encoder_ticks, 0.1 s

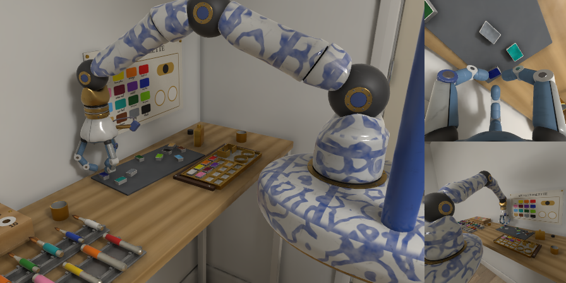R joints -13 59 4 64 -5 57 -89, 638 150 33, 0 -1 -100, -27 96 -1, 26, tips 0 -21 133, 18 10 133, -18 11 133. Torso joints 531. Base. Camera -77 761 474, 49 -79 -37, -85 -53 1
1904,2725,2094,2776,1996,2696,1038,26,0,-21,133,18,10,133,-18,11,133,531,0,0,2048

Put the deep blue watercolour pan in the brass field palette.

1907,2729,2095,2780,1997,2682,1037,26,0,-21,133,18,11,132,-18,11,133,531,0,0,2048
